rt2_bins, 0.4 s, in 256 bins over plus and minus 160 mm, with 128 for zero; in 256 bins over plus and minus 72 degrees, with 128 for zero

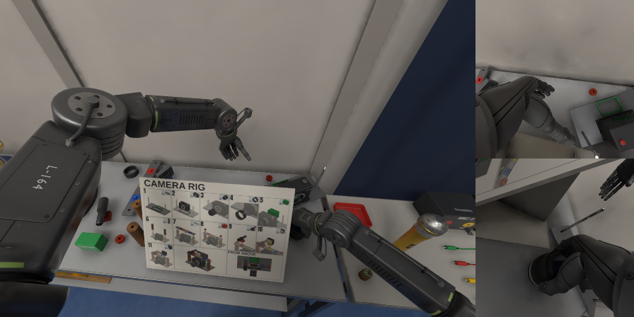R 456 -157 842, 14 -11 -98, 63 78 0, 52, tips 13 5 105, 20 70 105, 5 70 106, -8 34 55, -18 33 50. L 626 49 998, -21 -56 -80, -67 -52 53, 81, tips 13 10 103, 18 -89 104, 3 -89 105, -11 -90 102, -24 -88 86. Base. Camera 136 8 1467, 71 8 -70, 11 -99 0

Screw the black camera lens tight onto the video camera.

0 128 128 154 133 130 124 142 128 138 128 128 124 128 128 126 127 128 128 126 129 128 127 128 128 128 128 128 128 0 128 128 128 128 128 128 128 128 128 128 128 128 128 128 128 128 128 128
